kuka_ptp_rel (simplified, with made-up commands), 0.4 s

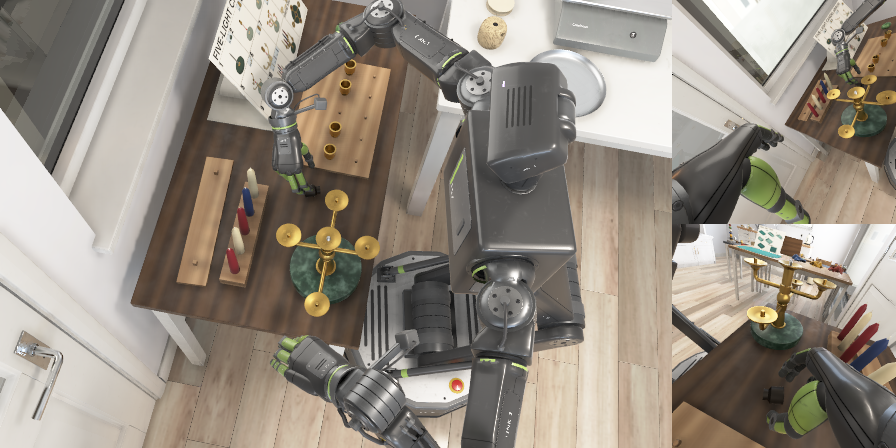R joints 66 55 -86 89 121 -69 -54, 389 -209 67, -39 4 -92, 14 99 -1, 50, tips 15 14 124, 23 79 125, 7 80 125, -10 40 66, -21 39 59. L joints 71 79 -27 115 108 -94 0, 361 324 400, 0 0 -100, -76 64 0, 96, tips 15 12 123, 21 -106 124, 4 -106 125, -13 -107 122, -28 -104 102. Torso joints 405. Base. Camera 382 533 1448, -4 -41 -91, -100 -1 5

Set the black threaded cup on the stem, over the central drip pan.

R: PTP_REL {A1 0.57, A2 -7.08, A3 -0.20, A4 -8.28, A5 -0.31, A6 -10.68, A7 -10.20}
R: GRIP(50.1)
